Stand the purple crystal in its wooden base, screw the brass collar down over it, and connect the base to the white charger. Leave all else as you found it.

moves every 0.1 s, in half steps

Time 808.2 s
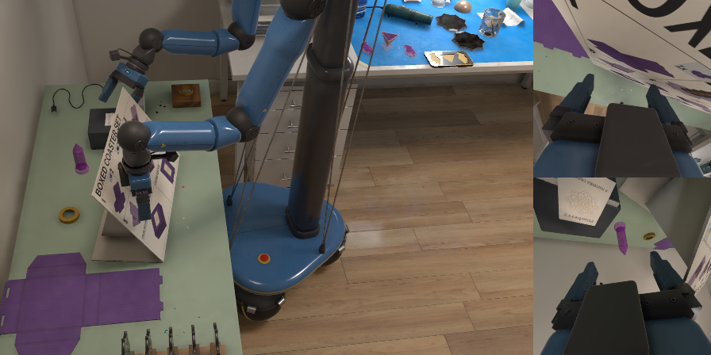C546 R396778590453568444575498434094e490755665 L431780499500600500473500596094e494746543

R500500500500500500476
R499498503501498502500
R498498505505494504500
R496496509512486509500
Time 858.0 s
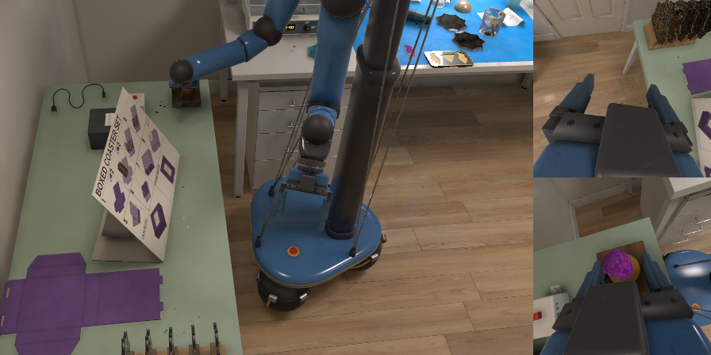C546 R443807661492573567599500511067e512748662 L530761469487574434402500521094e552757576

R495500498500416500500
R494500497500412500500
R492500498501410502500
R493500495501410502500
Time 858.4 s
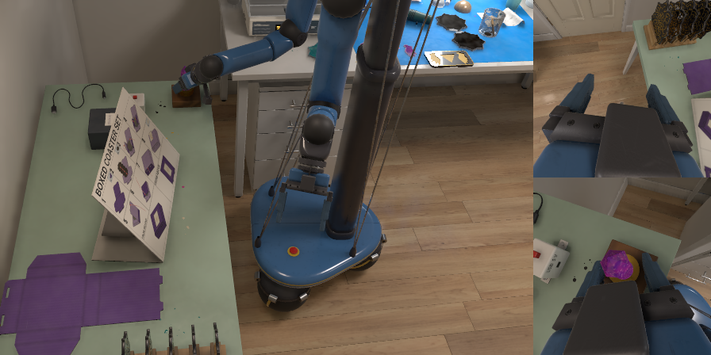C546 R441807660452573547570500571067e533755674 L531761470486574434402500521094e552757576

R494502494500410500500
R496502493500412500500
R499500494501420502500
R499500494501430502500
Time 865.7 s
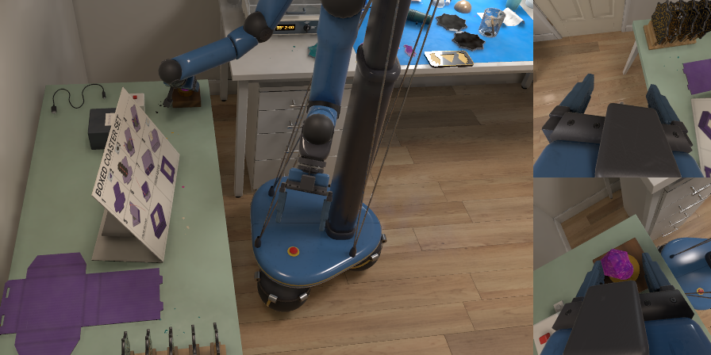C546 R443807661512573567598500483067e504743659 L530761470486574434402500521094e552757576

R499500503500470500500
R498502501500448500500
R495500498500428500500
R493500499502416499500
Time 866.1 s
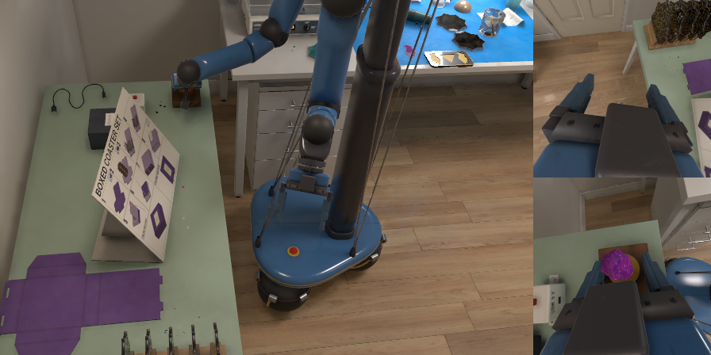C546 R442807661482574565596500527067e517750664 L530761469486574434402500521094e552757576

R493500499502412499500
R494500497500410500500
R493500495498410501500
R494502494500410500500
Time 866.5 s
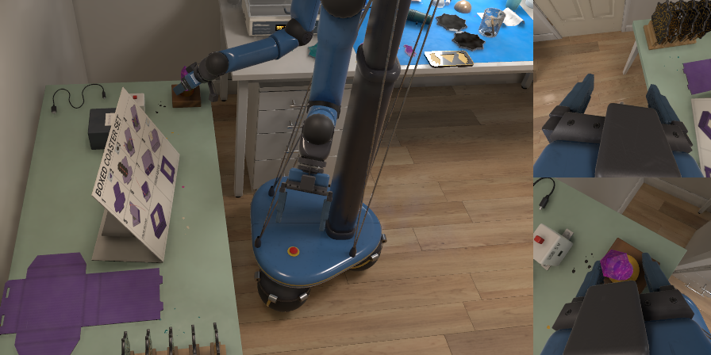C546 R441807660445574538557500582067e538756678 L531761470486574434402500521094e552757576

R496502493501412502500
R496500493499420503500
R499500494498430501500
R499500494500436500500
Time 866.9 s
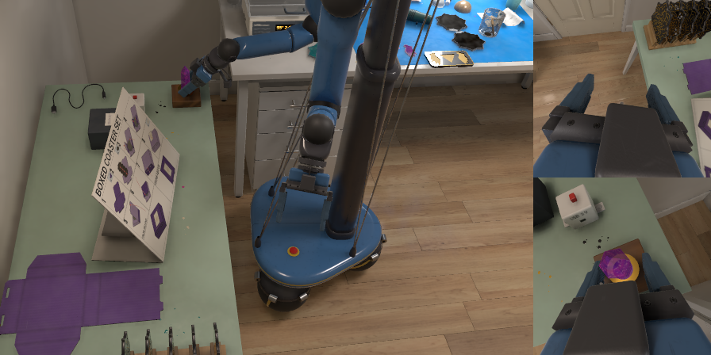C546 R441807658433574501502500600067e554756686 L531761470486574434402500521094e552757576

R500502496500440500500
R500500496500442500500
R502500495500440500500
R502500495500438500500
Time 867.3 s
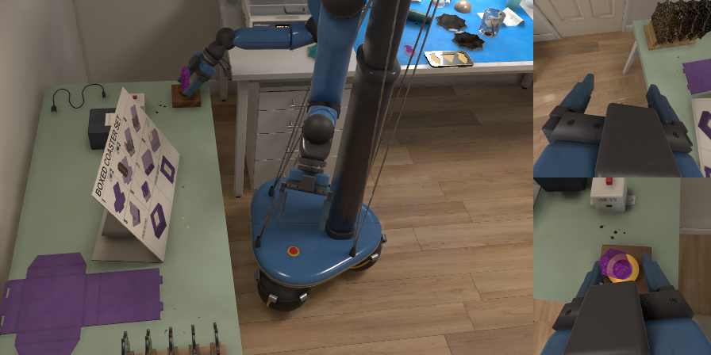C546 R441807657439574471458501591067e556756684 L531761470486574434402500521094e552757576

R503500494500436500500
R503500494501430502500
R505500493501420502500
R506500494500412500500
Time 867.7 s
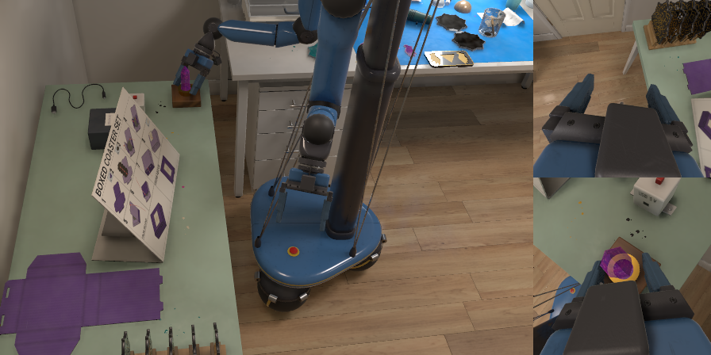C546 R442807656463573443416500554067e545757682 L531761470486574434402500521094e552757576

R507500496500410500500
R508500498500410500500
R509500500502408499500
R509498500502410499500
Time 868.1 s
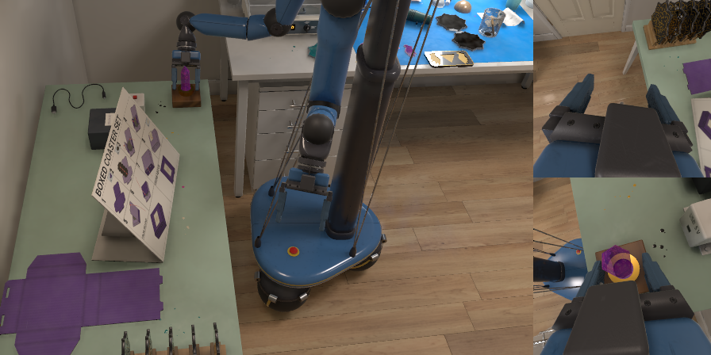C546 R443807656508573432401499487067e521753686 L530761470486574434402500521094e552757576

R507498501502414499500
R508500502502424499500
R505498502502446499500
R504498503502468499460
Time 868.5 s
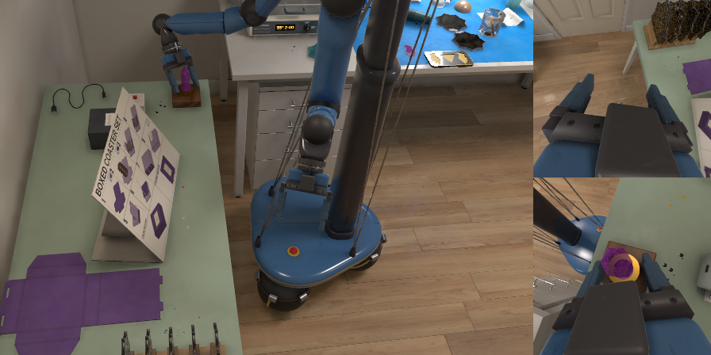C546 R445807656540573444419500442067e500744685 L530761469486574434402500521094e552757576

R503500501500486500460
R500500500500496500460
hold
R500500500
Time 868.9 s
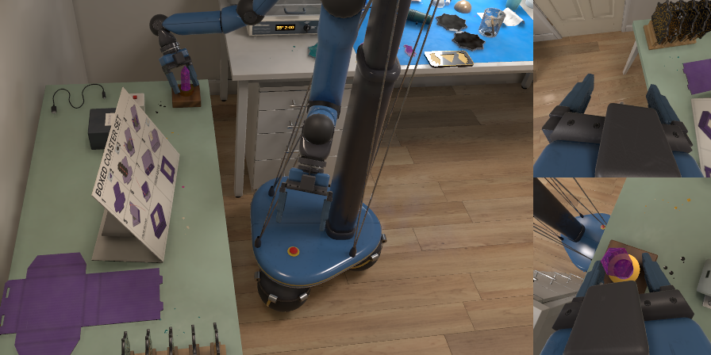C546 R445807656542573446421500439067e497743685 L531761470486574434402500521094e552757576

hold
hold
hold
R501498502500500500490
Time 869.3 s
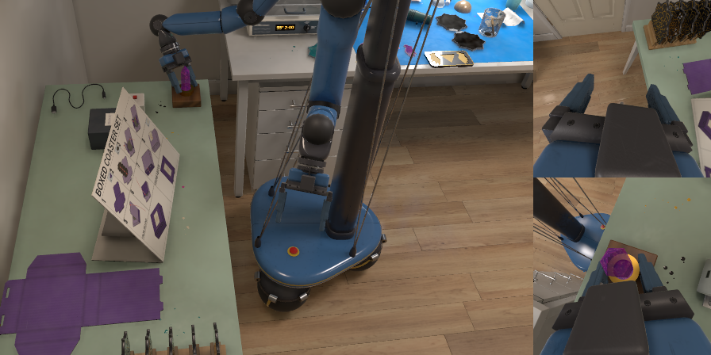C546 R445807656542573446421500439054e497743685 L530761470486574434402500521094e552757576

R501498502500500500490
R500500500500504500490
R500504500500512500500
R497506499500526500500
R497506499500542500500
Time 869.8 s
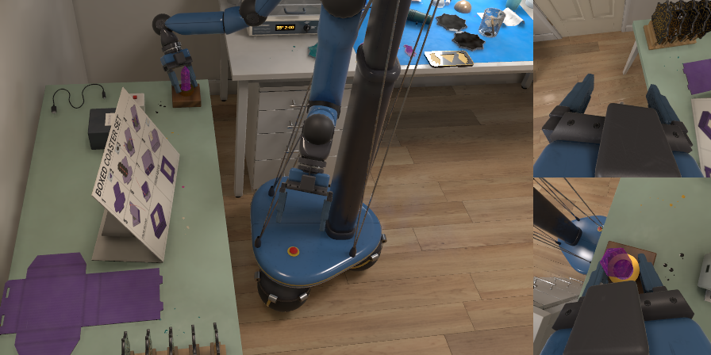C546 R445807656536573442415500447054e500745685 L531761469486574434402500521094e552757576

R495506498500556500500
R495506498500564500500
R495506498502568499500
R494506501502568499500
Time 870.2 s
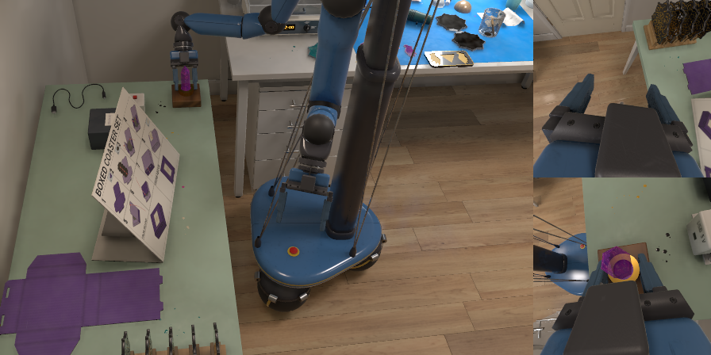C546 R443807656506573432400500491054e518752686 L531761470486574434402500521094e552757576

R494506501500568500500
R494506501500568500500
R494506501500568500500
R495506503499568498500
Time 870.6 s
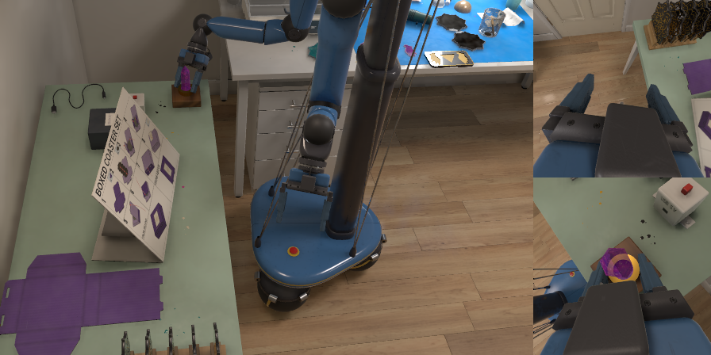C546 R442807656471573438409500542054e538756683 L531761470486574434402500521094e552757576

R493506504499566498500
R496506505501566497500
R496508505501566497500
R497508506499564498500
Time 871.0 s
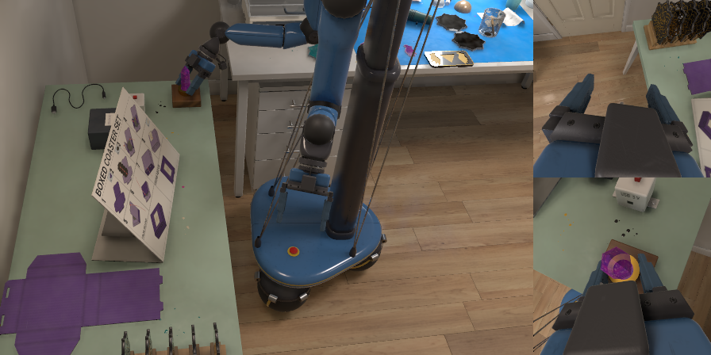C546 R441807657445573460441500581054e553756683 L531761469486574434402500521094e552757576

R497508506499562498500
R498508505499560498500
R498508505499556498500
R498508505499556498500
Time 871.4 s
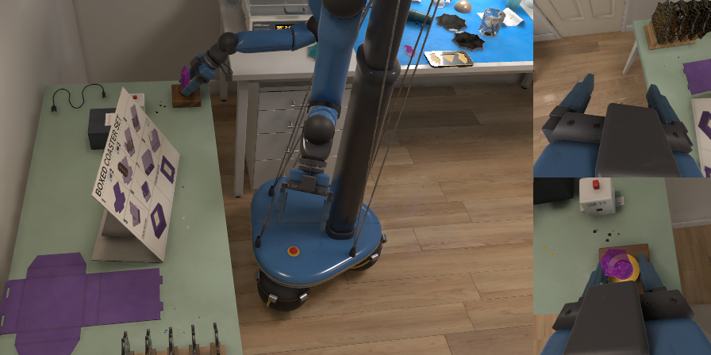C546 R441807658433573489483500599054e556756685 L531761469486574434402500521094e552757576

R498508505499558498500
R501508506499562498500
R501508506500566500500
R501506506498568501500
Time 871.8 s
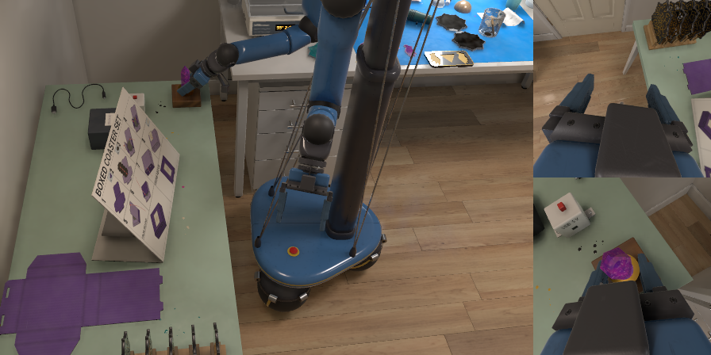C546 R441807659435573521530499595054e549757684 L531761470486574434402500521094e552757576

R501506506497566499500
R503506505497566499500
R503506505498568501500
R505506504498568501500
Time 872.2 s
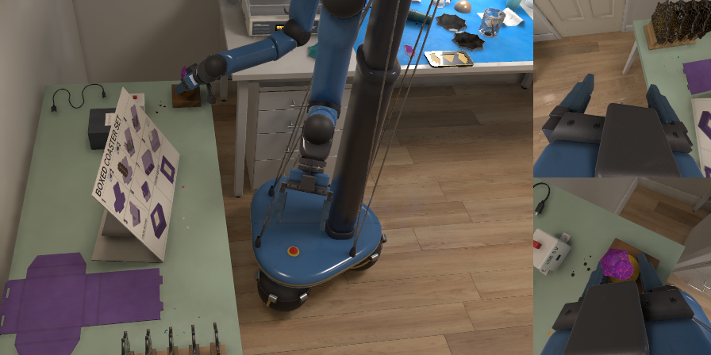C546 R441807660454573550573499568054e534756675 L531761470486574434402500521094e552757576

R505508504498568501500
R505508504497568499500
R506508503497568499500
R505506502498564501500
